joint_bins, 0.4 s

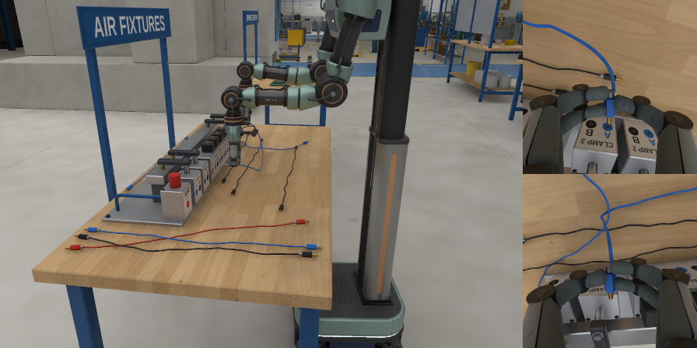R joints 5 -4 93 -4 -97 -80, 445 -216 130, 0 0 -100, 18 98 0, 4, tips 0 -12 129, 12 8 130, -12 11 131. L joints 7 -5 83 -5 -91 -86, 458 204 95, 0 0 -100, -5 100 0, 5, tips 0 12 130, 12 -9 131, -12 -11 131. Torso joints 932. Base. Camera 318 1525 584, 3 -93 -37, -100 -3 -1

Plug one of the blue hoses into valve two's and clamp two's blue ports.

128 129 128 129 128 128 0 128 128 128 128 128 128 128 128 128 128 127 128 127 128 128 0 128 126 126 128 129 126 128 129 128 128 137 217 134
